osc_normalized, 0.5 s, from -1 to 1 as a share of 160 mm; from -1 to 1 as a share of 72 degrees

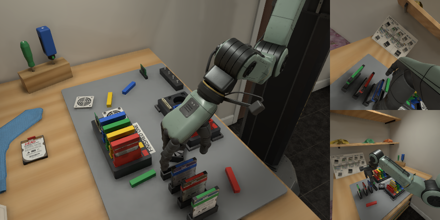R 693 5 135, -1 0 -100, 92 -39 0, 63, tips 19 0 149, 19 112 150, 8 52 90, -13 49 79. Base. Camera 1049 238 649, -58 -48 -65, -64 77 0

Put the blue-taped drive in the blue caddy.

[0.000, 0.003, -0.206, 0.000, 0.000, 0.000, 0.10, 0.001, 0.035, 0.000, 0.001, -0.038, 0.000, 0.000, 0.000, 0.000, 0.000, 0.000, 0.000, 0.000, 0.000, 0.000]
